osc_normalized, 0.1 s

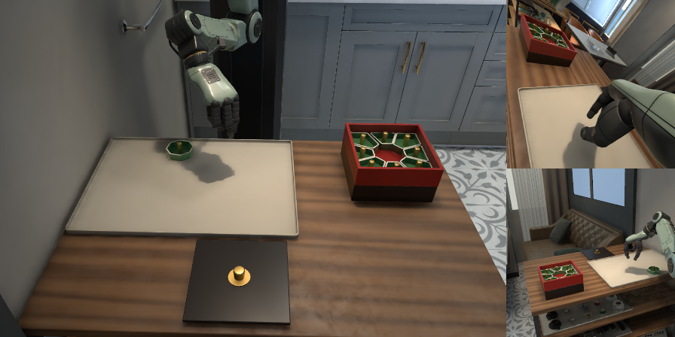R 449 29 114, 5 6 -100, 72 69 8, 11, tips 20 35 149, 21 78 150, 8 53 90, -13 49 79. Camera 1348 238 707, -78 -12 -62, -15 99 0

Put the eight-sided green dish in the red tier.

[-0.012, -0.147, -0.021, 0.005, -0.004, -0.008, 0.82, 0.000, 0.000, 0.000, 0.000, 0.000, 0.000, 0.000, 0.000, 0.000, 0.000, 0.000, 0.000]
